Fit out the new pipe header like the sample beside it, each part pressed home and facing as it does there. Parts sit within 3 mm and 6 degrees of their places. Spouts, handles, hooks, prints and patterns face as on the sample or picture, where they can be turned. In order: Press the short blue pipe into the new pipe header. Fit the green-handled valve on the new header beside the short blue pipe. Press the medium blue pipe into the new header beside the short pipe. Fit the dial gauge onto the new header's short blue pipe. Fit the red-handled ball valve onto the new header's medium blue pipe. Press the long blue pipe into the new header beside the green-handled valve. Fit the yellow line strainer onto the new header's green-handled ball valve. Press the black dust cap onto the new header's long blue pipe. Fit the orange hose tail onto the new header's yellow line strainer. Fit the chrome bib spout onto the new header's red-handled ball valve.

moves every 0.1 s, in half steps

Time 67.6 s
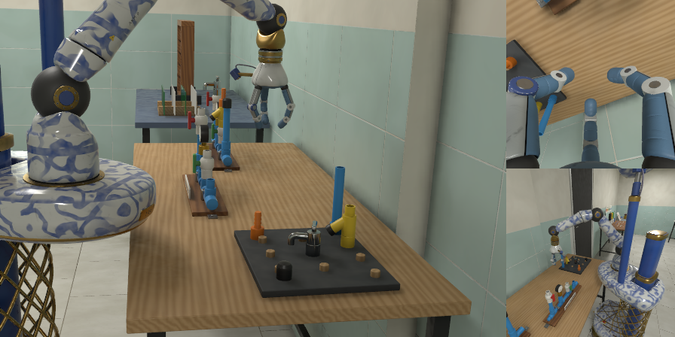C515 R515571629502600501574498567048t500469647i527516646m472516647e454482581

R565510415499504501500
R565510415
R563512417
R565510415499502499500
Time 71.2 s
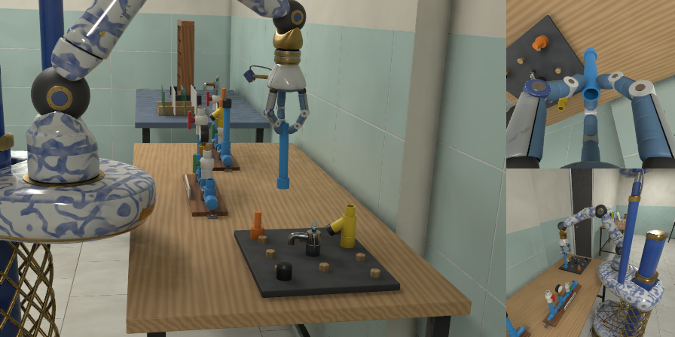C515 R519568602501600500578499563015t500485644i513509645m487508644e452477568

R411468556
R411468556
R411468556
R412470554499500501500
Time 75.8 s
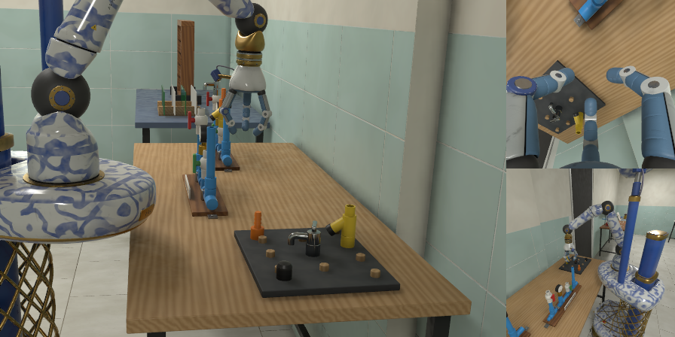C515 R501572608498600502589501546047t500469646i527515646m473516646e440471569

R581528433499520499500
R579528432499518499500
R579528432499518499500
R579526432499520499500
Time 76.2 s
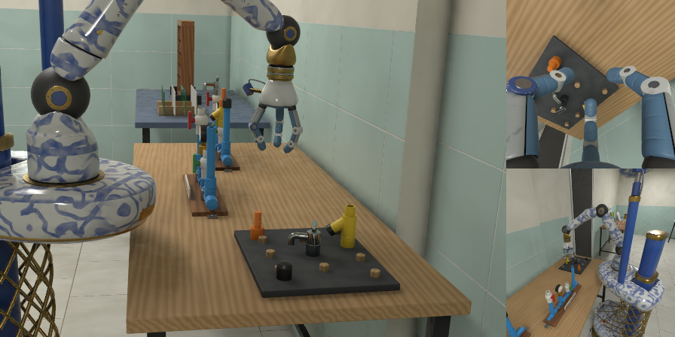C515 R518578592498600501594501533048t500468646i527516646m472516646e451476567

R581526433499520499500
R579528432500520497500
R579530432500520497500
R578530433499520499500
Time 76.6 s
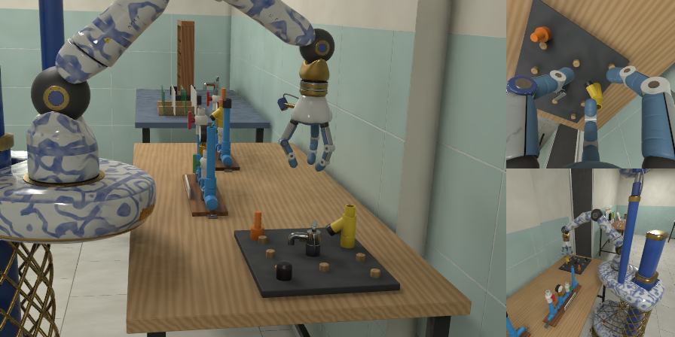C515 R535584577499600501598501518048t500468646i527516646m472516646e463485563

R578532436499518499500
R578534436499518499500
R572538439500518497500
R560540449500516497500
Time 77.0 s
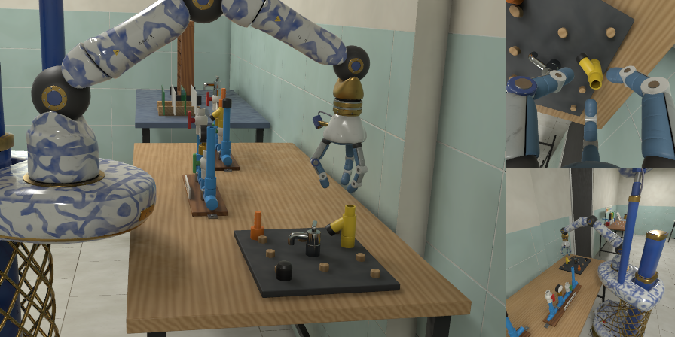C515 R551592564499600501600501505048t500468646i527516646m472516646e475498559

R538538467499512499500
R518532487499506499500
R506518497
R503504500500502497500
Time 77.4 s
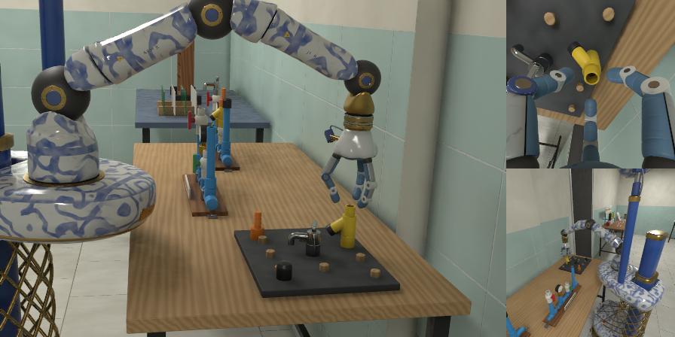C515 R555597560499600500600501501048t500468646i527516646m472516646e480506557

R500500500
hold
R499502501t500502500i498499500m502499500
R499514501t500508500i493496500m507496500
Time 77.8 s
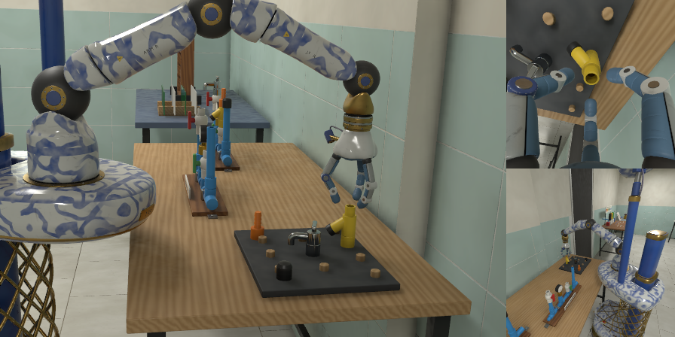C515 R555598561500600500600500500046t500469646i526515646m473516646e480506557

R499526501499498499500t500511500i490494500m510494500
R499530501t500511500i490494500m510494500
R499526501500500500500t500503500i496498499m504498499
R500514500t500514494i482490490m518490491
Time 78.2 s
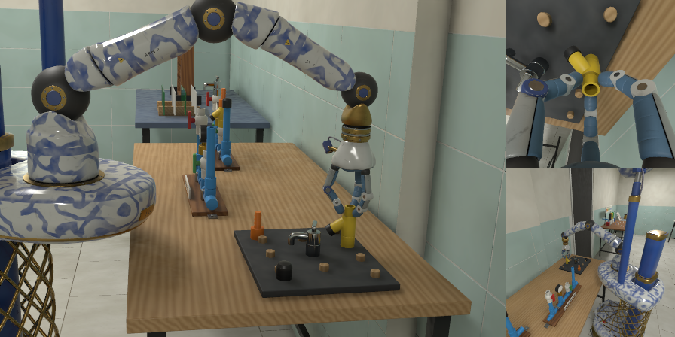C515 R555603561500600500600500501024t500480646i517510646m482510646e481508558

Rt500503500i497498500m503498500
Rt500508496i490494495m510494495
R500496500t500521489i475486483m525486483
R500488500t500530480i465480469m535480469
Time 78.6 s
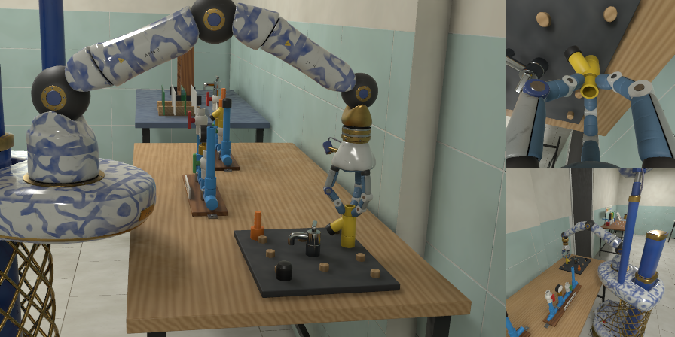C515 R555603561500600500600500501016t500484645i512508644m486508645e481508557

R499470501t500527482i468481472m532481472
R497446503500498500500t500526483i470482474m531482474
R493428507500496500500t500524485i471482476m530482476
R481416523500494500500
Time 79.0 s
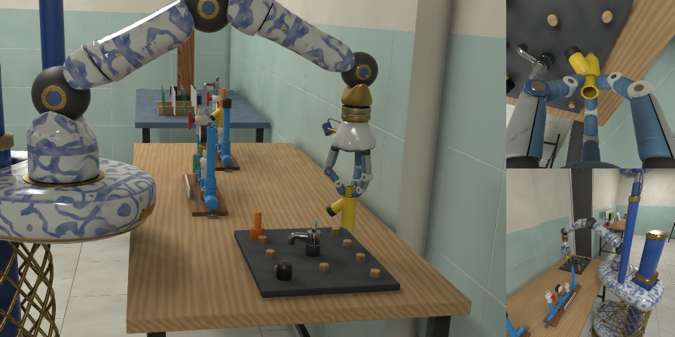C515 R554591562500600500600500502015t500484645i512508644m486508644e478503558

R464410540500492500500i472483476m529482476
R450418552500492500500
R442432561499494501500
R436444569500494503500
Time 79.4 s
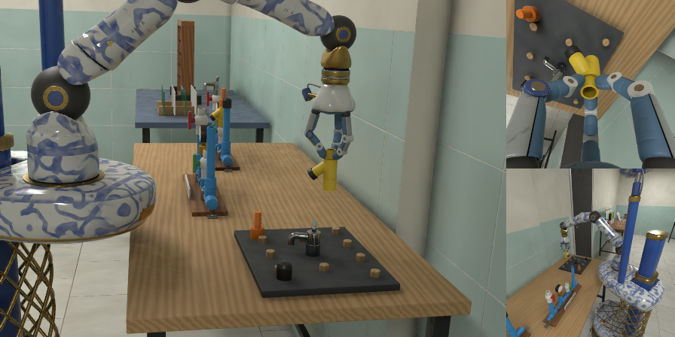C515 R543574574501600499600499508015t500484645i512508644m486508644e467489562

R431454575500492503500
R428462575501492501500
R427466576500492500500
R428468578499492501500
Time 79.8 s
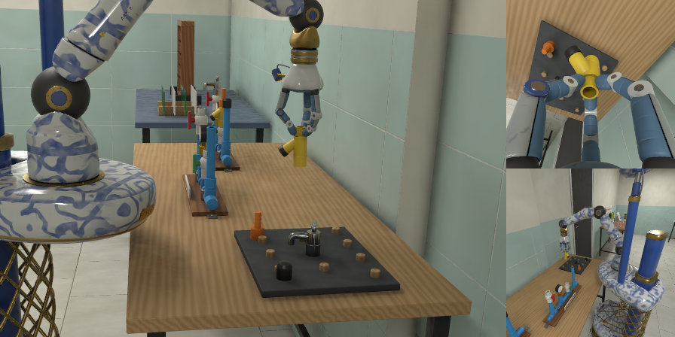C515 R528566591501600500599499514015t500484645i512508644m486508644e455479567

R428470578500494503500
R427472579500494503500
R425472578501492501500
R428472578501492501500
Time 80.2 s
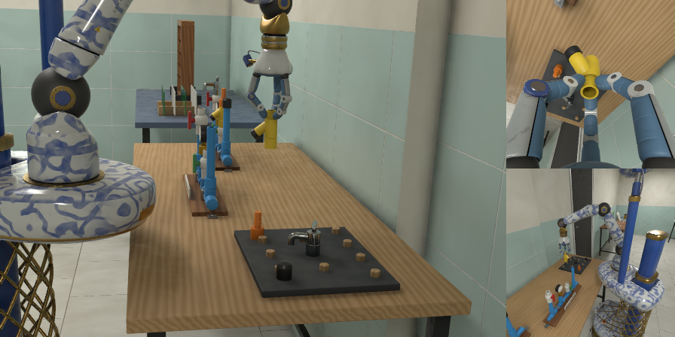C515 R512560609501600500598499519015t500484645i512508644m486508644e445473571

R428472578500492503500
R427472576499492501500
R425472578500492500500
R428476578501494501500
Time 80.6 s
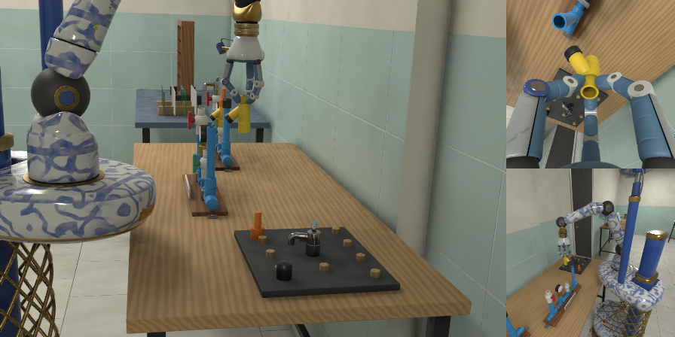C515 R496554626501600500597499525015t500484645i512508644m486508644e437471574

R427480579501494501500
R427490579501492501500
R427500576500492500500
R435522568499492501500
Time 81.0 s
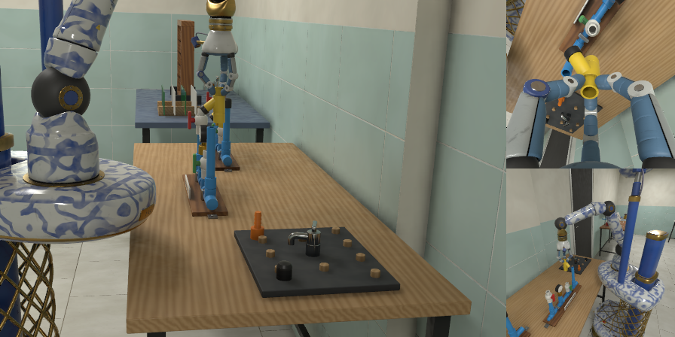C515 R482553641501600500596499529015t500484645i512508644m486508644e433471579

R447540555500494503500
R470544535501496501500e499510524
R486536514
R496520504i472482477
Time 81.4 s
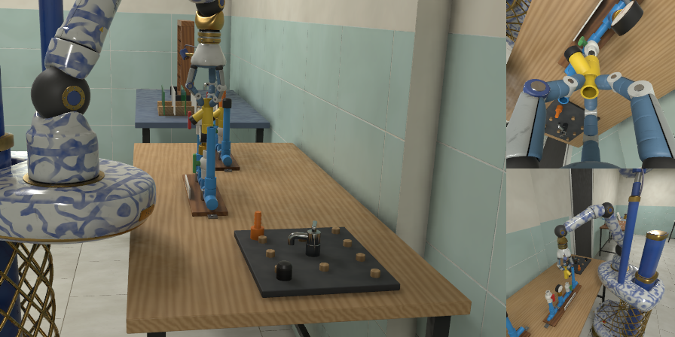C515 R474562650500600499595500532015t500484645i512508644m486508644e434473585

hold
hold
R499498499500498500500
hold
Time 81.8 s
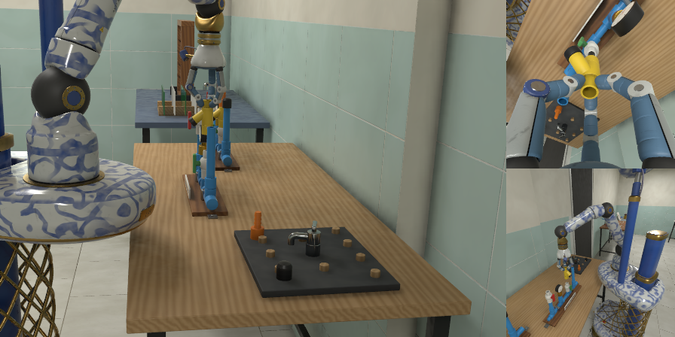C515 R474562650500600499594500533015t500484645i512508644m486508644e434473585

hold
R503516500500494500500
R504532501499488501500
R503546503497488503500
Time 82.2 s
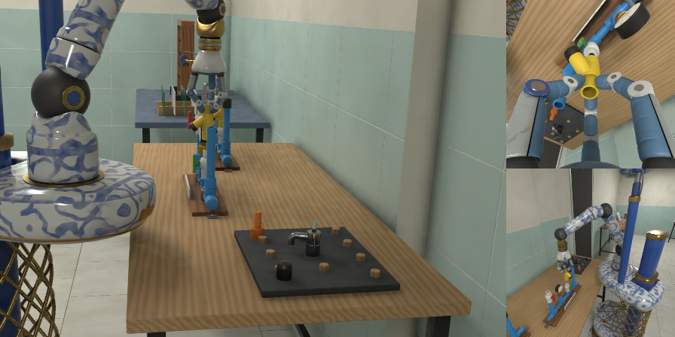C515 R475567650499600499592501538015t500484645i512508644m486508644e435474586

R501550501499492501500
R500546500
R500538500
R500534500
